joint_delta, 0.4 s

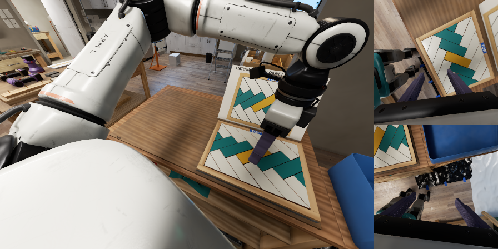R joints -14 126 33 119 -52 85 -137, 345 -293 252, 0 0 -100, 0 -100 0, 128. L joints 123 22 -111 97 120 -80 161, 433 73 197, 0 0 -100, 100 6 0, 75. Torso joints 397. Base. Head 46 42. Camera 128 60 493, 52 53 -67, 72 -70 0

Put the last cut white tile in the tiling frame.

done
